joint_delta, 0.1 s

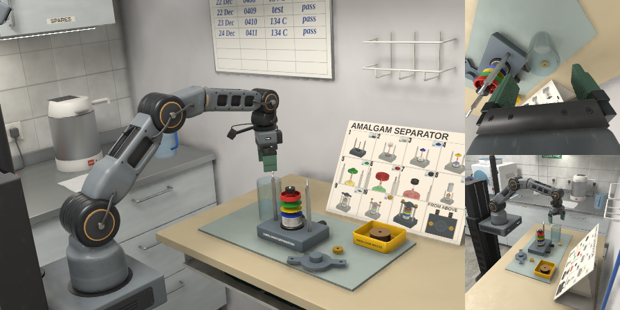R joints 5 41 61 0 78 33, 627 -48 192, 0 0 -100, 61 79 0, 94. Torso joints 536. Base. Camera -457 -1121 690, 63 72 -29, 73 -68 -9

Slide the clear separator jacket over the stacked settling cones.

R500505521500474465500 B500500500
